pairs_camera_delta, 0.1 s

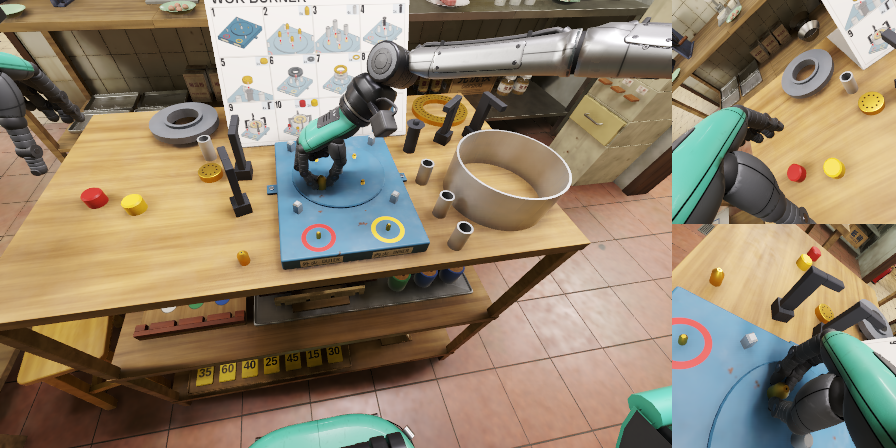R -26 -81 536, 0 64 77, -100 -2 1, 10, tips 15 34 124, 24 59 125, 6 59 124, -10 41 57, -21 41 52. L -380 -117 392, -2 63 78, 18 77 -61, 96, tips 15 12 123, 21 -106 124, 4 -106 125, -13 -107 122, -28 -104 102. Base. Head -10 42. Camera 422, 3 -63 -78

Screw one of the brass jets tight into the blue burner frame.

R: position x=-1 y=+0 z=+0 rotation rx=-0.6 ry=+13.1 rz=+17.1 grip=-10 thumb thumb_x=+2 thumb_y=+17 thumb_z=-6 index index_x=-2 index_y=-9 index_z=-3 middle middle_x=-1 middle_y=-7 middle_z=-3 ring ring_x=+0 ring_y=+0 ring_z=-1 little little_x=+0 little_y=+1 little_z=-1 | L: position x=+0 y=+0 z=+0 | base forward=+0 left=+0 turn_left=+0.0
